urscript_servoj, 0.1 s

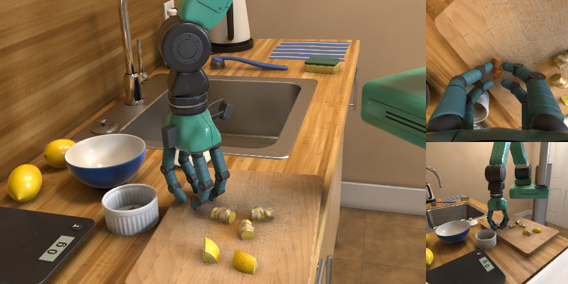R joints -75 48 100 0 33 -124, 195 488 37, 0 0 -100, -95 -32 0, 16, tips 18 -14 147, 18 17 147, -18 16 146, -18 -15 146. Torso joints 907. Camera -474 777 459, 82 -40 -41, -46 -88 -6
servoj([-1.3008, 0.8318, 1.7393, 0.0040, 0.5728, -2.1703])
rq_move(223)
set_thumb([0.018, -0.014, 0.147])
set_index([0.018, 0.017, 0.147])
set_middle([-0.018, 0.016, 0.146])
set_ring([-0.018, -0.015, 0.146])
set_torso([0.907])

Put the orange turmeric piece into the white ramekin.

servoj([-1.3006, 0.8324, 1.7399, 0.0060, 0.5718, -2.1718])
rq_move(219)
set_thumb([0.018, -0.015, 0.147])
set_index([0.018, 0.018, 0.147])
set_middle([-0.018, 0.012, 0.147])
set_ring([-0.018, -0.011, 0.147])
